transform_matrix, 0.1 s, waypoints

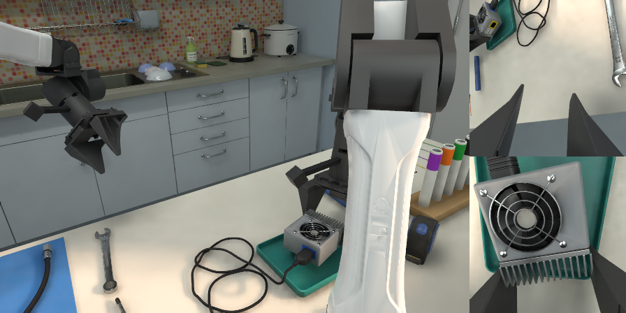R 361 -265 38, -15 7 -99, 49 87 -1, 70. L 340 134 146, -15 -73 -66, -21 68 -70, 48. Camera -135 -246 412, 87 24 -43, 26 -97 -3
right matrix: -0.856 0.494 -0.152 0.361 0.489 0.869 0.070 -0.265 0.167 -0.014 -0.986 0.038; gripper: 0.070
left matrix: -0.966 -0.211 -0.151 0.340 -0.033 0.678 -0.734 0.134 0.257 -0.704 -0.662 0.146; gripper: 0.048

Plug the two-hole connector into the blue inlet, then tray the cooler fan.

right matrix: -0.854 0.502 -0.135 0.358 0.497 0.865 0.069 -0.268 0.151 -0.009 -0.988 0.023; gripper: 0.060
left matrix: -0.966 -0.213 -0.146 0.340 -0.036 0.671 -0.740 0.134 0.256 -0.710 -0.656 0.147
